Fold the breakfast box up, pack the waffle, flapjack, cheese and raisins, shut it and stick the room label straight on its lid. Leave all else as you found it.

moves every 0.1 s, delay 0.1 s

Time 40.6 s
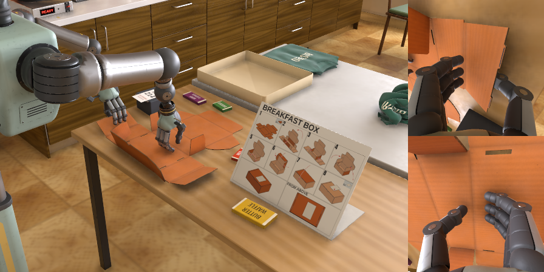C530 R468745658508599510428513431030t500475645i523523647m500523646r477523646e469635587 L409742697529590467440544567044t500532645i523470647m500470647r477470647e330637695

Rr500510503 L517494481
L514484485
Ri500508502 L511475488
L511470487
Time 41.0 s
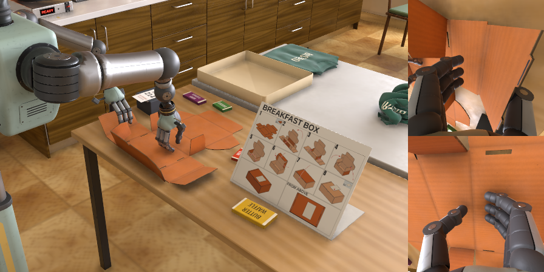C530 R468745658508599510429513431030t500475645i523523647m500523646r477523646e469635587 L415739691529590467440544567045t500533645i523470647m500470647r477470647e331637695

L513471485t500497500
L515473483t500496500
L517476481
L519481479t500495500
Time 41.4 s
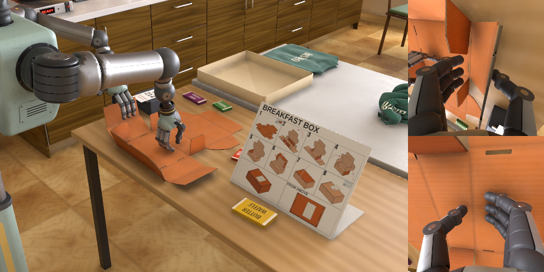C530 R468745658508599510429513431030t500475645i523523647m500523646r477523646e469635587 L420727685529590467440544567046t500534645i523470647m500470647r477470647e332633696

L520485477e514494499
L519488478
L517491480
L511495487
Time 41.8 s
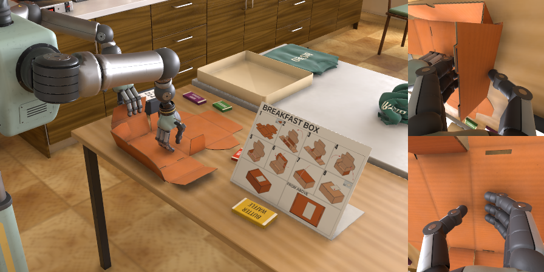C530 R468745658508599510429513431030t500475645i523523646m500523646r477523646e469635587 L428720676529590467440544567043t500531645i523470647m500470647r477470647e337630696

L504498496t500498499
L501499499
hold
hold
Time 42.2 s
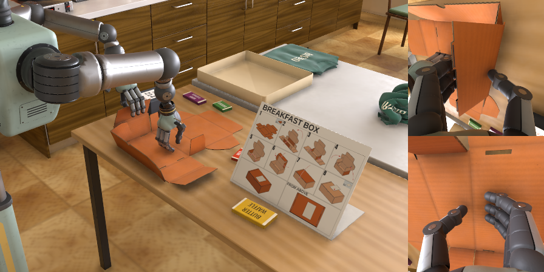C530 R468745658508599510429513431030t500475645i523523646m500523646r477523646e469635587 L431718673529590467440544567042t500530645i523470647m500470647r477470647e339630696

R497511495t500496500i500512502m500513503r500514503 L491503510
R497508495t500493500i500517501m500517502r500519502 L481506521t500499500
R497493495i500518501m500518502r500520502 L473508530t500501500
R498476492i500517501m500518501r500520501 L470508533
